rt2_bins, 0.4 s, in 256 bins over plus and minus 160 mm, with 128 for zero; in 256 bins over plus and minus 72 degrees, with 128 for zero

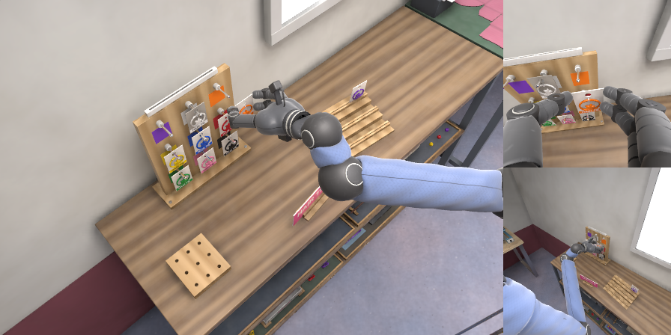R 798 -213 292, 87 -19 -46, -30 -94 -17, 50, tips 0 -37 176, 15 37 178, -15 34 178. Base. Camera 340 300 1069, 37 -41 -83, -79 -61 -5

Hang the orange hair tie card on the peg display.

0 137 137 131 128 128 128 196 128 128 128 128 128 128 128 128 128 128 128 128
